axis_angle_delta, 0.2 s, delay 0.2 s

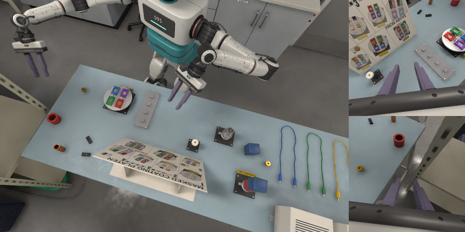R 691 -369 97, 42 40 -82, 69 -72 0, 38. L 412 318 191, 57 -10 -82, -18 -98 -1, 44. Base. Camera 730 529 910, -34 -22 -92, -62 78 4

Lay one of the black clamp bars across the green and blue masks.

right position: 0.0 0.1 0.0
left position: 0.0 0.0 0.0; rotation: 0.23 0.54 0.81 0.1
base: 0.0 0.0 0.4
